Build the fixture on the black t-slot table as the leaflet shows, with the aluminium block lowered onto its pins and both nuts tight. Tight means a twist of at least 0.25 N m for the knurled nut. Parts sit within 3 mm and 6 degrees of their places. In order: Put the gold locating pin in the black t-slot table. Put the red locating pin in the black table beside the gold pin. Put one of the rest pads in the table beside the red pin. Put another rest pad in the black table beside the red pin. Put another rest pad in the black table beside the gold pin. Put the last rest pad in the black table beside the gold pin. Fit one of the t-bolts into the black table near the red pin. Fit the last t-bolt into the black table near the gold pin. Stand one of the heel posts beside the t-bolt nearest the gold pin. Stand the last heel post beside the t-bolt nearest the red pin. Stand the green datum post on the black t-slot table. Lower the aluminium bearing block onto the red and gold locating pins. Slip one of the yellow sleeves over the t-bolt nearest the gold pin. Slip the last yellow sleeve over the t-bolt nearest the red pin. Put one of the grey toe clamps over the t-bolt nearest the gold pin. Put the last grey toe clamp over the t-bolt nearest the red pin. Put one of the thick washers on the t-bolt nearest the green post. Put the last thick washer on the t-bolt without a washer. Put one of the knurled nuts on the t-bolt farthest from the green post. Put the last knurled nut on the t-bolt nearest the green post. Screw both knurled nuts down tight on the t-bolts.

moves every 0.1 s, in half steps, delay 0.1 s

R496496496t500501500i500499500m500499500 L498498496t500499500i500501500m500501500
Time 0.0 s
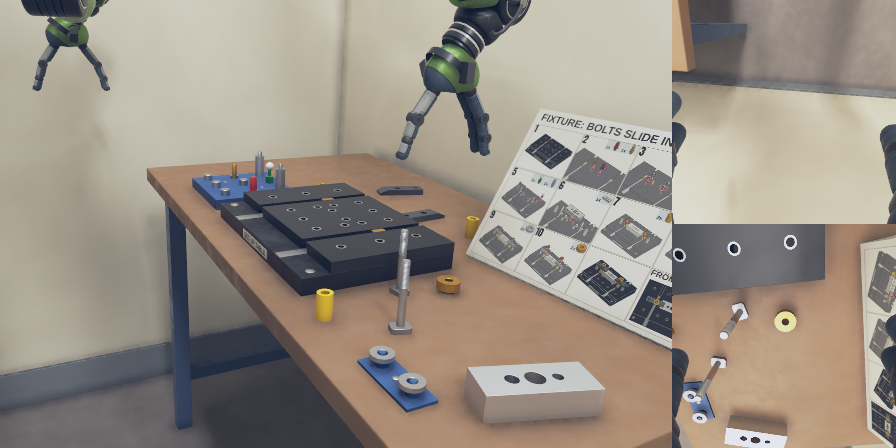C519 R543546482500600500589500545126t500425646i512574647m488574647e496461437 L346546615500600500411500455126t500575645i512426647m488426647e373494537

R503502490502496498500t500509500i500491500m500491500 L502498494504496500500t500491500i500509500m500509500
R511510483504490494500t500512500i500488500m500488500 L509500489508492503500t500488500i500512500m500512500
R523522466509480491500t500511500i500489500m500489500 L519502481516484503500t500489500i500511500m500511500
R534532450511470487500t500510499i500490499m500490499 L530504472524478504500t500489500i500511500m500511500
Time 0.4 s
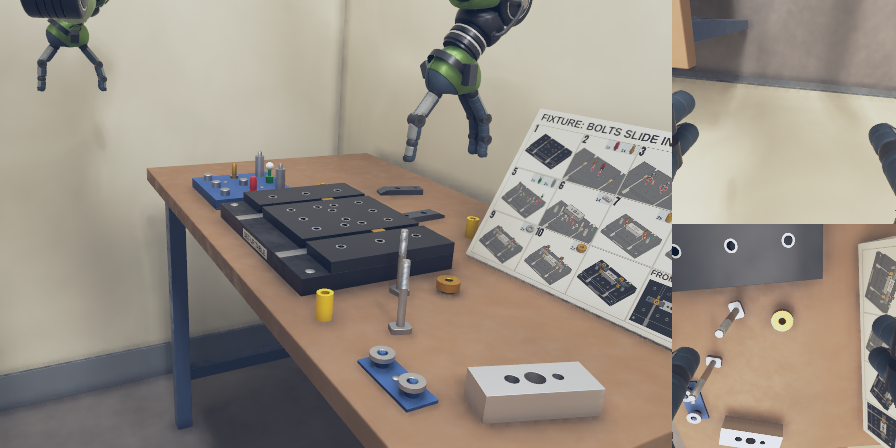C519 R544547481501600501588498548111t500435646i512563647m488563647e496461437 L346546614499600502412500453112t500565646i512436647m488436647e374494536

R539540435513462485500t500511500i500489500m500489500 L536506467530472502500t500489500i500511500m500511500
R542546423513458485500t500511500i500489500m500489500 L541506465534470502500t500489500i500511500m500511500
R536548410509454483500t500512500i500488500m500488500 L539506465536470501500t500489500i500511500m500511500
R529548400507454482500t500511500i500489500m500489500 L539508465538470499500t500489500i500511500m500511500
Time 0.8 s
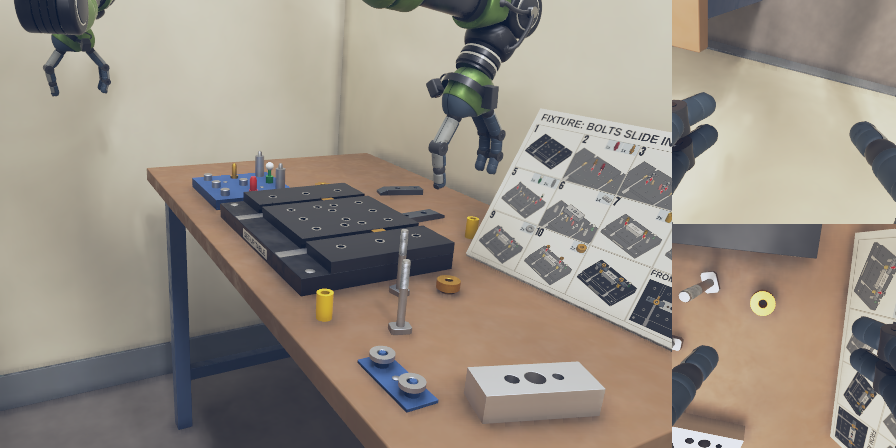C519 R551554471508599509576488564086t500448646i512551647m488551647e492473429 L352547610496598518420508440086t500552646i512449647m488449647e377501526

R518546391505452484500t500511500i500489500m500489500 L541508465536468495500t500489500i500511500m500511500
R506544382503452486500t500511500i500488500m500488500 L545510461535466490500t500489500i500511500m500511500
R495542375499450486500t500512500i500488500m500488500 L547508461533466486500t500489500i500512500m500512500
R481540368497450488500t500512500i500488500m500488500 L547510459533466484500t500488500i500512500m500512500
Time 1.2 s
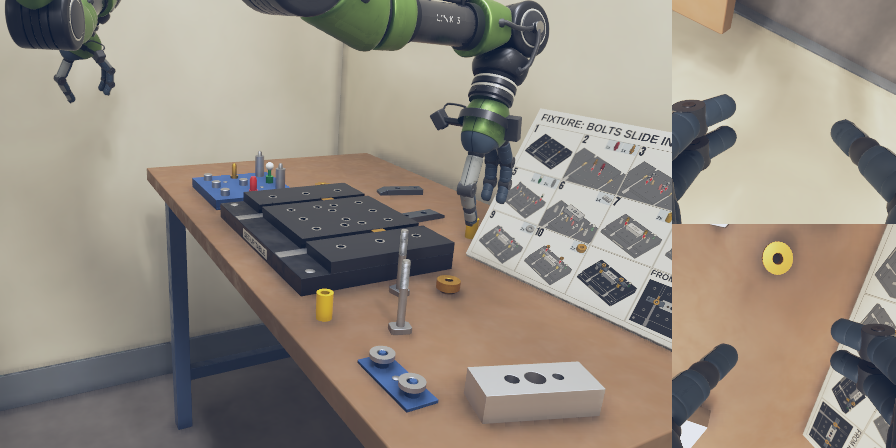C519 R555560457512598515558481579062t500460646i512539647m488539647e485487417 L358549606493594535430521431063t500541646i512460647m488460647e379506513

R467536367495450490500t500512500i500488500m500488500 L547508459529466482500t500488500i500512500m500512500
R455532368493452491500t500504499i500497499m500497499 L549510457526464478500t500498499i500502499m500502499
R441526375490452493500t500515495i500488497m500488497 L553510456522464473500t500489497i500509498m500509498
R432520383488450495500t500503499i500498499m500498499 L555512456518464469500t500495500i500505500m500505500
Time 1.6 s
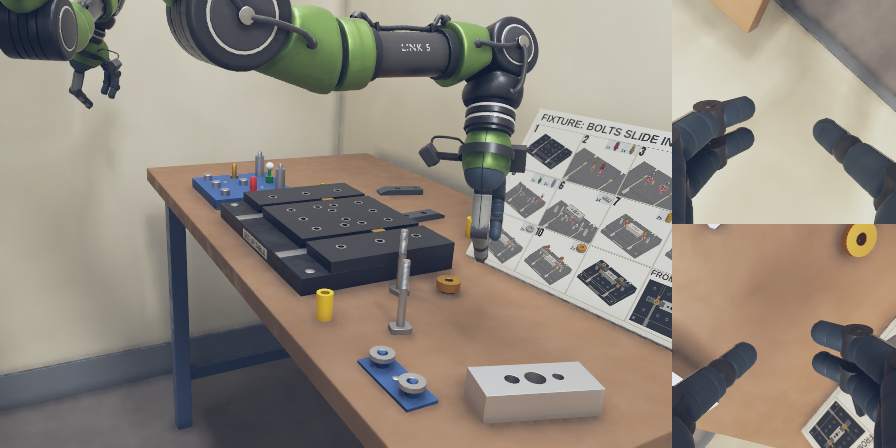C519 R550567433514598517529480594036t500473645i512526646m488526646e472500404 L367551599494586550450541424039t500529645i512472646m488472646e381510501

R423514392488450497500t500513497i500490498m500490498 L555512456514464469500i500504500m500504500
R416508406488450499500t500498502i500500501m500500501 L555510456510464467500t500498500i500502500m500502500
R414500418488452499500t500506498i500495499m500495499 L555510456506464466500t500485495i500512497m500512497
R413494432488452501500t500515494i500487496m500487496 L555510456503464464500t500499500i500500501m500500501
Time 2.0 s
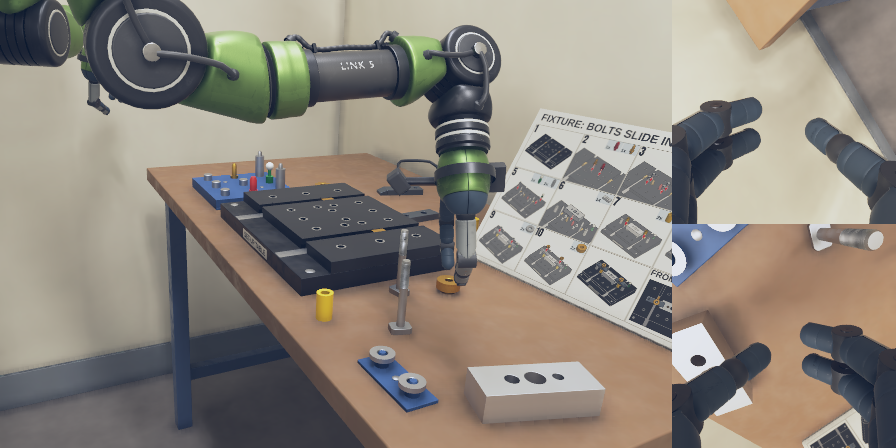C519 R538569417511598515501485599021t500482644i512519645m488519645e454508394 L376552592497583556474554420027t500522645i512478646m488478646e381511491

R414486442488450501500t500496502i500502501m500502501 L555512458499466464500t500494498i500505499m500505499
R415480452488450503500 L555510458499466464500t500508502i500495501m500495501
R418474462488450503500 L555512458495466464500t500506502
R422470468488452505500 L555510458493466463500t500506502
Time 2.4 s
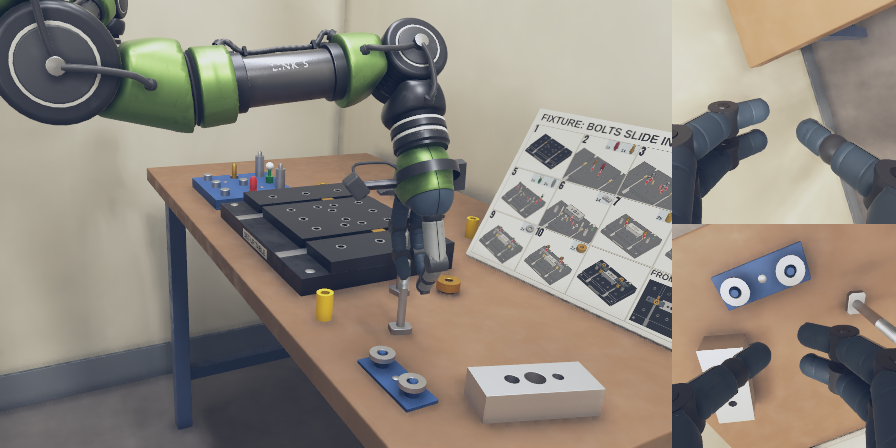C519 R524567407506599510474492596021t500480645i512519646m488519646e438511387 L386554586502582557502556417021t500519644i512481646m488481646e381512485

R428466473488454505500 L555510458488466465500
R434464475488456505500 L555510460484466467500
R443464480488460505500 L553510460482466471500
R453470485490468503500 L553510462478466472500
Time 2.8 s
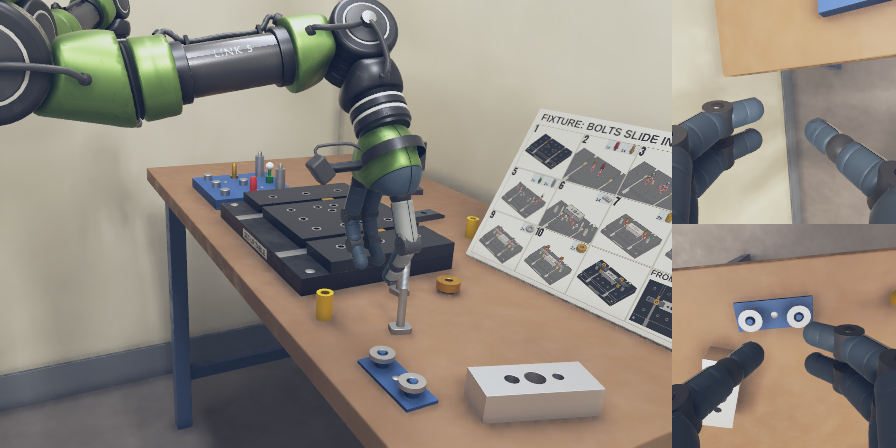C519 R512562403502600504451497587026t500478646i512521646m488521646e425511381 L395556579507585552528548417027t500523645i512478646m488478646e381512480

R469478490492478503500 L551508462476466474500
L551508462474464474500
L551508462473464478500
R498498498 L553510462473462480500
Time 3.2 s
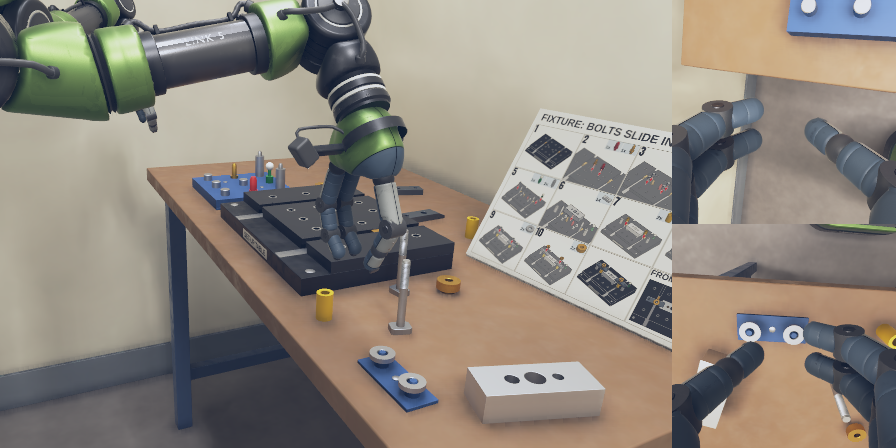C519 R508559401500600500440500580026t500478646i512521646m488521646e420511378 L403558573510590542550532420027t500523645i512478646m488478646e381511479

L553510464473462482500
L553510462473462484500
L553508462473462488500
L553508462473460490500
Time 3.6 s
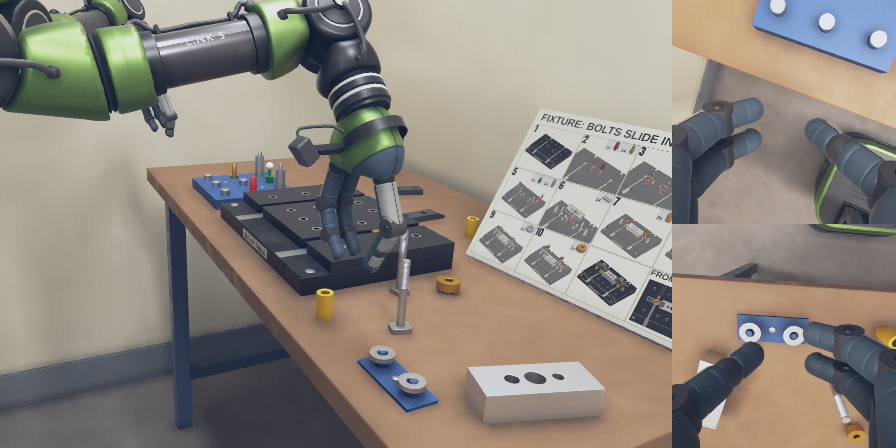C519 R508559401500600500440500580026t500478646i512521646m488521646e419511378 L412560567511595530569515429027t500523645i512478646m488478646e381511478

L551508464470460496500
L549510465468462500500
L546514469470464504500
L542518471470466506500
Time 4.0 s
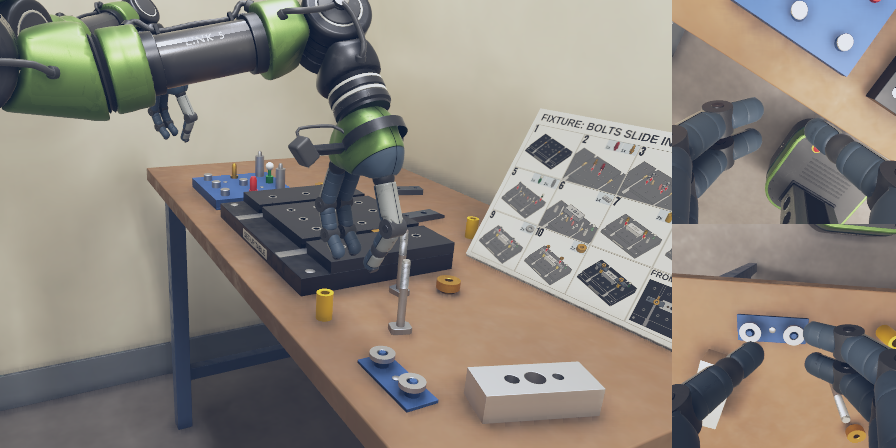C519 R508558401500600500440500580026t500478646i512521646m488521646e420511378 L421562561507598516583503444027t500523645i512478646m488478646e380511478

L536526476473472508500
L527532482479478509500
L517528487485486507500
L507518492
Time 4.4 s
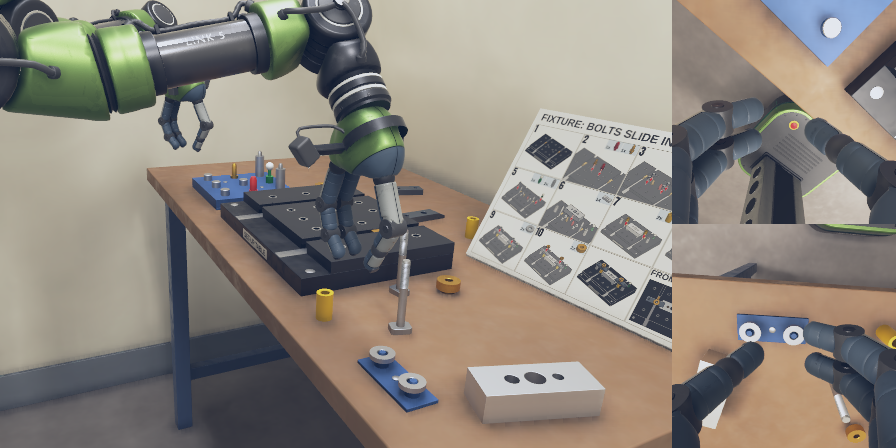C519 R508559401500600500440500580026t500478646i512521646m488521646e420511378 L426566557501600503591500458027t500523645i512478646m488478646e381512482

hold
hold
hold
hold
hold
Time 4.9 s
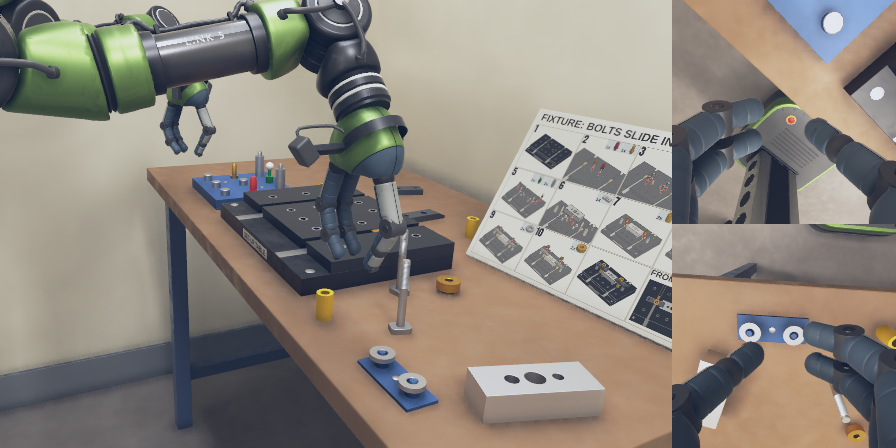C519 R508559401500600500440500580026t500478646i512521646m488521646e419511378 L427568557500600500592500460027t500523645i512478646m488478646e381512483

hold
R496500498
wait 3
L498498498
B503503500
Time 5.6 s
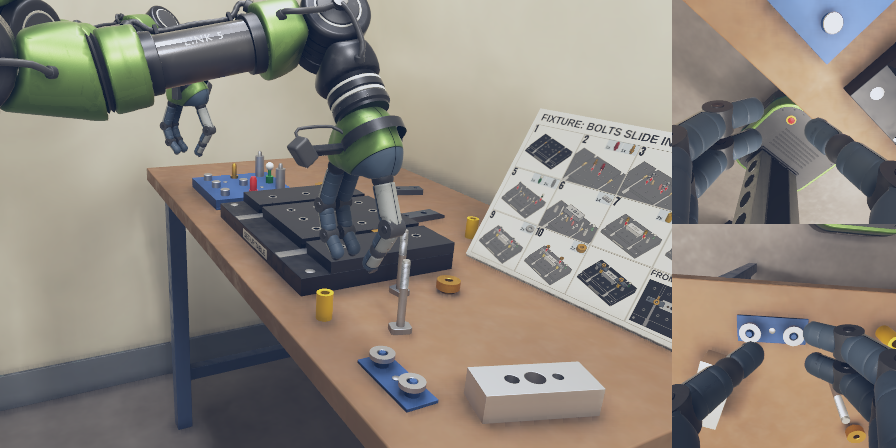C519 R507559401500600500440500580026t500478646i512521646m488521646e419511378 L427568557500600500592500460027t500523645i512478646m488478646e381512482

B511510501
B522521501
B533530502
B540538502
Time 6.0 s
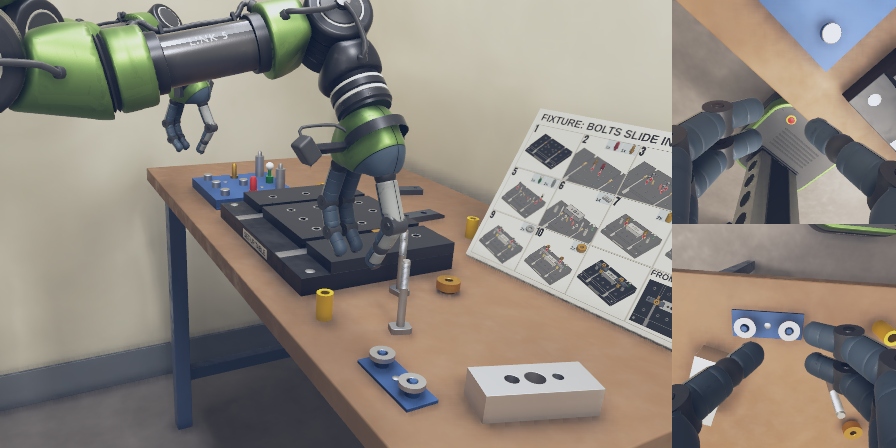C519 R509558405500600501440499580026t500478646i512521646m488521646e421511384 L428567560500600501592500460027t500523645i512478646m488478646e383512488

B545542502
B546544502
R498498498 B545541502
L496496494 B539536502
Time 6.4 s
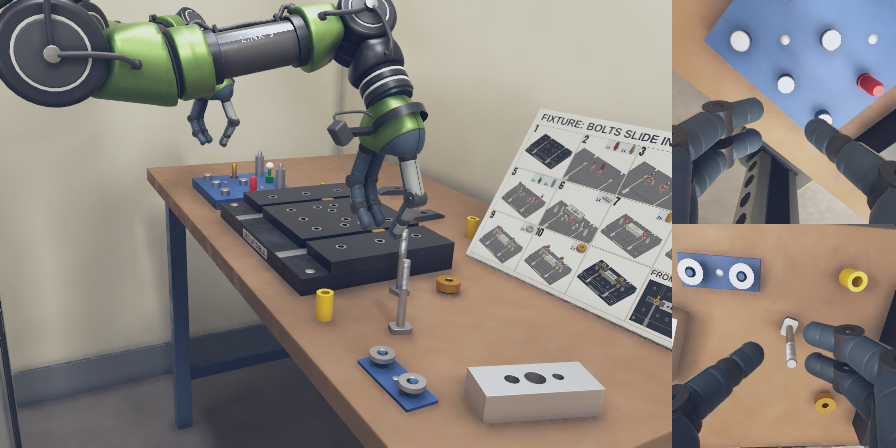C519 R518559430500600500440500580026t500478646i512521646m488521646e430511407 L436568586500600500592500460027t500523645i512478646m488478646e391512510

B531528502
B520519501
B510509500
hold
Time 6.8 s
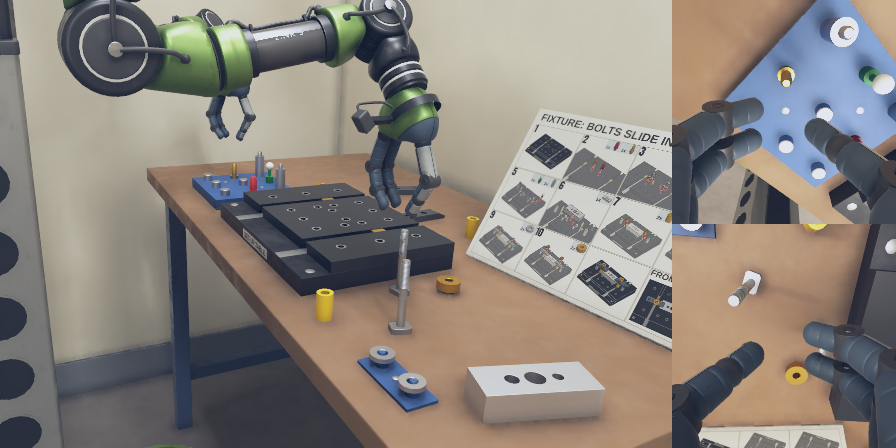C519 R524558448500600500439500579026t500478646i512521646m488521646e436511424 L442568603500600500592500461027t500523645i512478646m488478646e397512527

hold
hold
hold
hold
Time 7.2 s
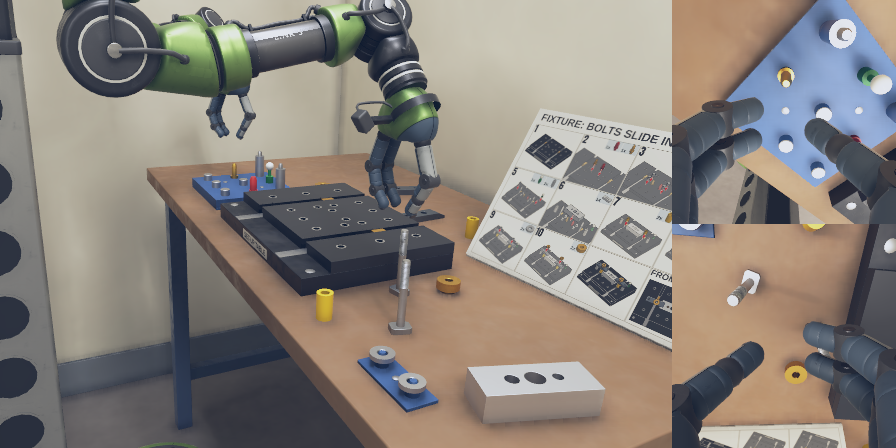C519 R524558447500600500439500579026t500478646i512521646m488521646e436511424 L441567602500600501592500461027t500523645i512478646m488478646e397512528

hold
hold
hold
hold
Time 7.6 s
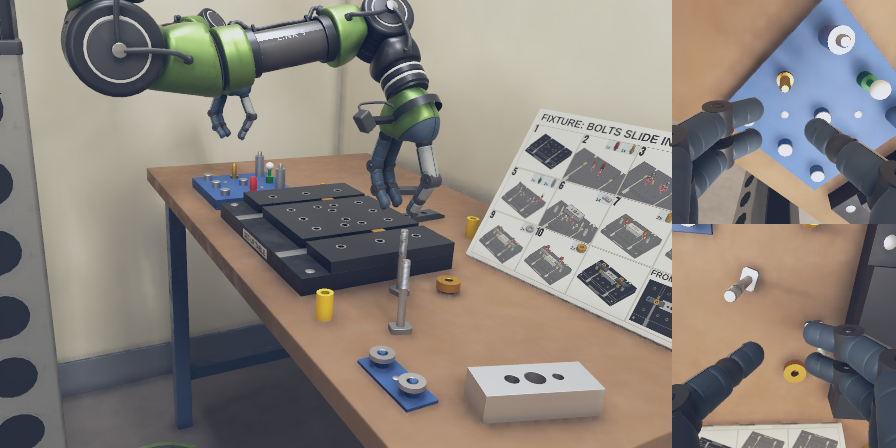C519 R524559449500600500439500579026t500478646i512521646m488521646e436511425 L442568603500600500592500461027t500523645i512478646m488478646e397512528

hold
hold
hold
L498514500
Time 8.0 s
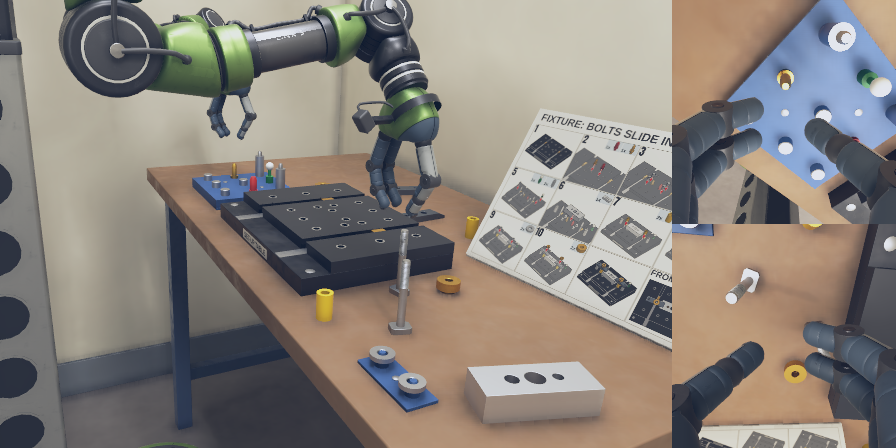C519 R524558448500600500439500579026t500478646i512521646m488521646e436511425 L442567603500600500592500461027t500523645i512478646m488478646e397512528

L496530498
L496550496
L496560496
L496560498
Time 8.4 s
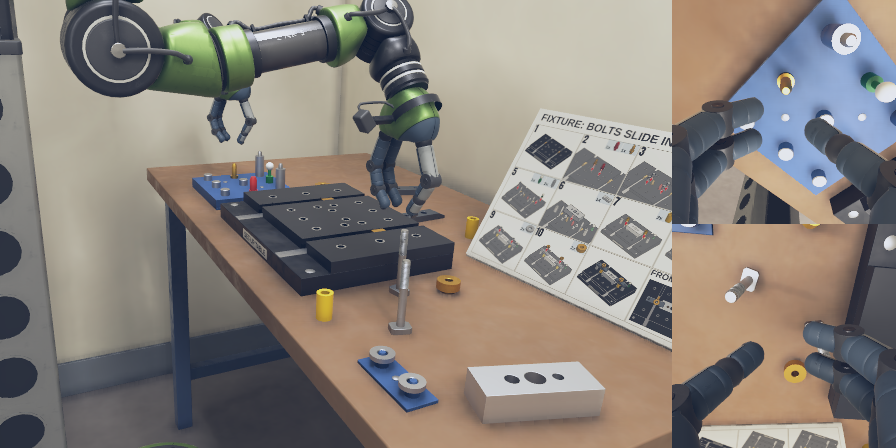C519 R524558448500600500439500579026t500478646i512521646m488521646e436511425 L442571603500600500592500461027t500523645i512478646m488478646e397512528

L498550498
L498532500
hold
L498504498
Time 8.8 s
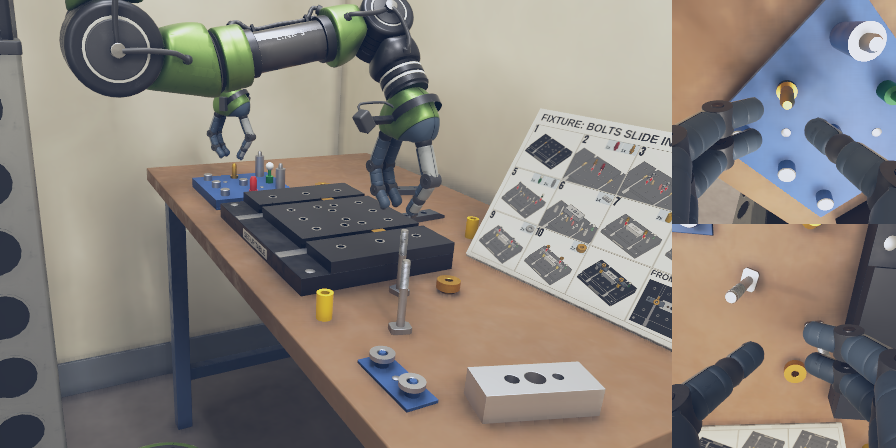C519 R524558448500600500439500579026t500478646i512521646m488521646e436511425 L442580603500600500592500461027t500523645i512478646m488478646e397512529

hold
hold
hold
L502516498t500496500i500504500m500504500
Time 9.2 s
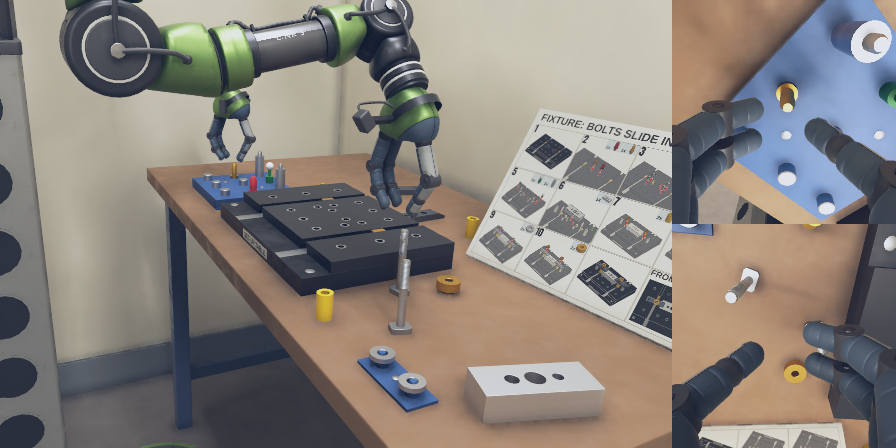C519 R524558448500600500439500579026t500478646i512521646m488521646e436511425 L441581603500600500592500461027t500523645i512478646m488478646e397512529

L504532498
L502544498498500498500
L500540500t500493498i500504499m500504499
L498528500t500499500i500501500m500501500
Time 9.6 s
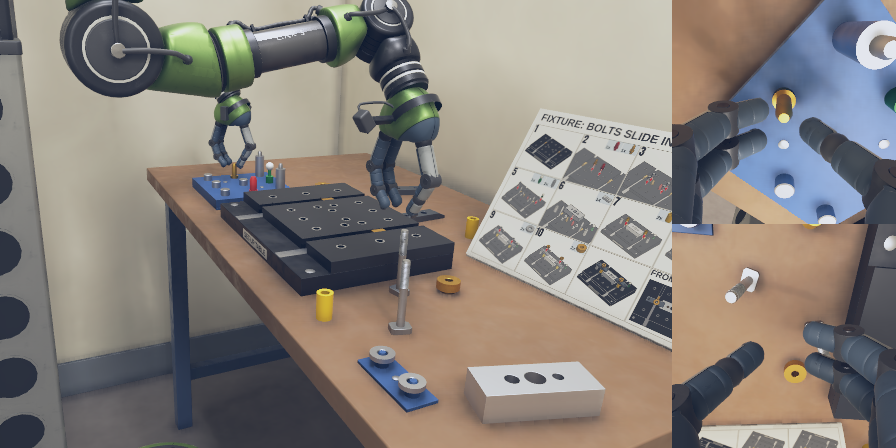C519 R524558448500600500439500579026t500478646i512521646m488521646e436511425 L442586603500600500592500461020t500519645i512482646m488482646e398512530

Lt500493498i500505499m500505499
Lt500502501i500500501m500500501
hold
Li500498501m500498501
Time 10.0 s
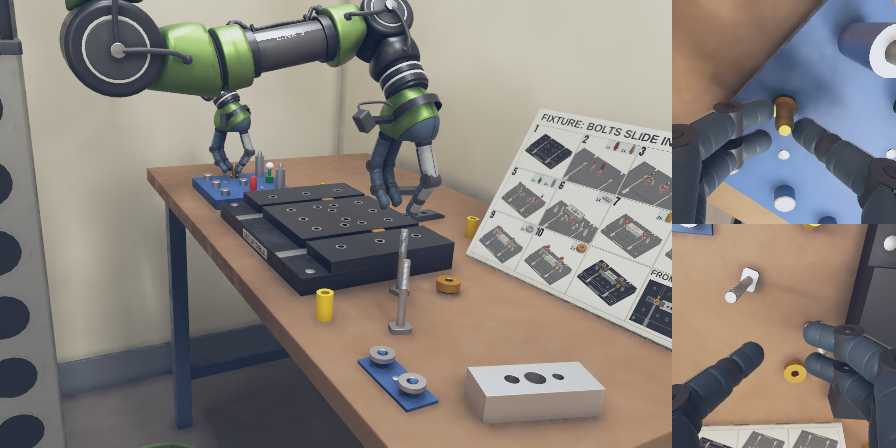C519 R524558448500600500439500579026t500478646i512521646m488521646e436511425 L442589603501600499592499461014t500515645i512484646m488484646e398512531

hold
Lt500495500i500505500m500505500
Lt500495500i500505500m500505500
Lt500495500i500505500m500505500
Lt500495500i500505500m500505500
